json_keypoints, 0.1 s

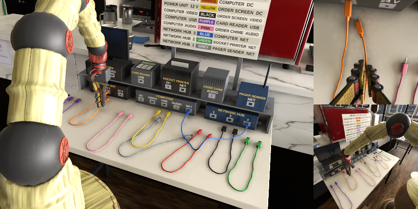R 517 510 43, 0 0 -100, 53 -85 0, 3. Base. Camera -83 -434 682, 62 60 -51, 71 -70 3
{"arm": {"points": [517.4, 509.8, 162.8, 510.8, 519.8, 42.9, 523.0, 500.1, 42.8]}, "base": [0.0, 0.0, 0.000]}

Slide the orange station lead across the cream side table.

{"arm": {"points": [545.5, 508.4, 194.3, 539.9, 516.8, 74.3, 549.9, 499.5, 74.3]}}
